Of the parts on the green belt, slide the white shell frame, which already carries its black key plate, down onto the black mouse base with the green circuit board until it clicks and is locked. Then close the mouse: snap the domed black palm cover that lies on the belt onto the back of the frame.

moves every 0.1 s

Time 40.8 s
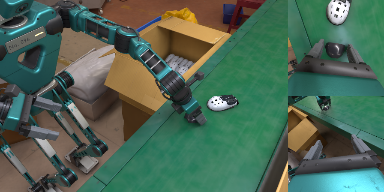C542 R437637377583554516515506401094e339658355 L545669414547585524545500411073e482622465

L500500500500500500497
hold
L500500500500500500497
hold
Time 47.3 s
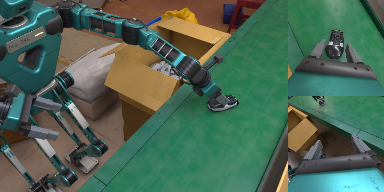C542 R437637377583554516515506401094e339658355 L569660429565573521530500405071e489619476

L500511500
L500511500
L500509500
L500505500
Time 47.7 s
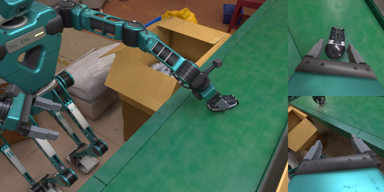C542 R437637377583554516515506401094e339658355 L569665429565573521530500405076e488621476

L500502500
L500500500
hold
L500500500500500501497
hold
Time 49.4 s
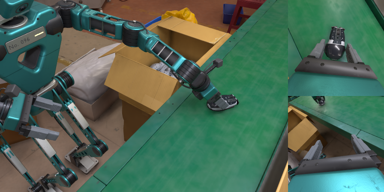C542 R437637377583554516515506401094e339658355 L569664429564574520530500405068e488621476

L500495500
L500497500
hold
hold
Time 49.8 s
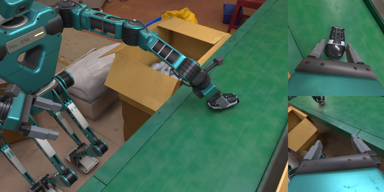C542 R437637377583554516515506401094e339658355 L569663429564574520530500405068e488620476

hold
L500505500
L500509500500500499512
L500507500
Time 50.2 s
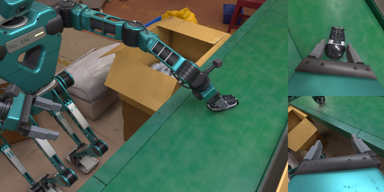C542 R437637377583554516515506401094e339658355 L569665429565573520530500405068e488621476

L500502500500500500500
L500501500
hold
hold
L500497500500500500514
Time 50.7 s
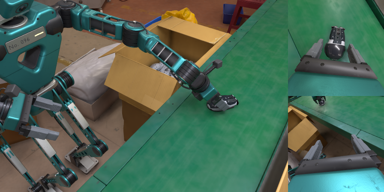C542 R437637377583554516515506401094e339658355 L569665429565573520530500405080e488621476

L500484500
L498470501
L490462505
L482461510
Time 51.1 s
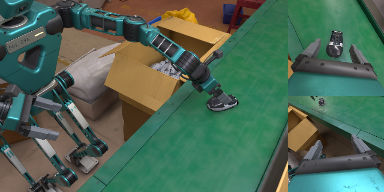C542 R437637377583554516515506401094e339658355 L568656429565573520530500405094e490616480

L477465513
L475471514
L476477514
L480482512
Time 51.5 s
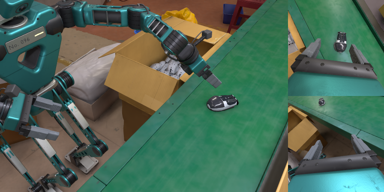C542 R437637377583554516515506401094e339658355 L556640436565573520530499405094e494611492

L489491507
L497498502
hold
hold
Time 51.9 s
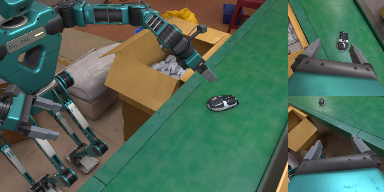C542 R437637377583554516515506401094e339658355 L554638437565573520530500405094e494610495

hold
hold
hold
hold
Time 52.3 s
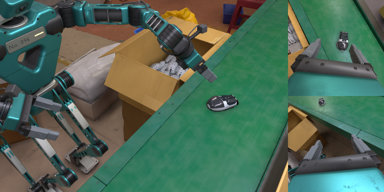C542 R437637377583554516515506401094e339658355 L554638437565573520530500405094e494610495

hold
hold
hold
hold
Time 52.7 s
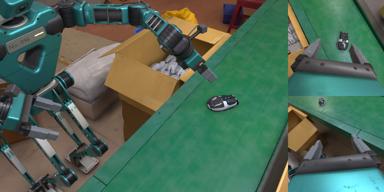C542 R437637377583554516515506401094e339658355 L554638437565573520530500405094e494610495

done
